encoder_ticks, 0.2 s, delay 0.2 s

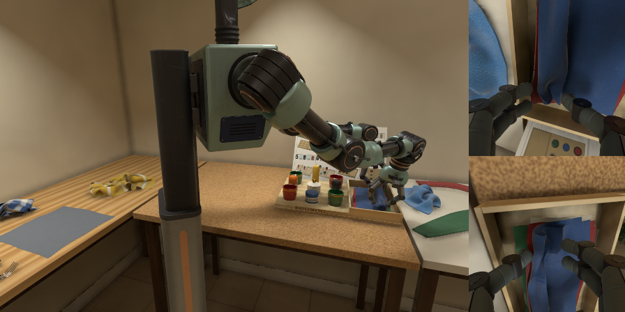R joints 47 -15 43 5 -94 -132, 611 -36 61, -9 24 -97, -79 57 22, 34, tips 0 -26 145, 12 25 146, -12 25 146. L joints 54 -11 32 -5 -67 -27, 729 111 64, 32 -7 -94, -77 57 -30, 34, tips 0 26 145, 12 -25 147, -12 -25 146. Torso joints 751. Base. Camera -149 -767 510, 26 93 -28, 96 -28 -2
2587,1882,2536,2106,984,544,34,0,-26,145,12,25,146,-12,25,146,2658,1928,2414,1991,1287,1744,34,0,26,145,12,-25,147,-12,-25,146,751,0,0,2048

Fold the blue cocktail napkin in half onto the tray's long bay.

2578,1882,2557,2093,989,544,35,0,-27,145,12,25,146,-12,25,146,2655,1927,2416,1991,1300,1744,34,0,26,145,12,-25,147,-12,-25,146,751,0,0,2048
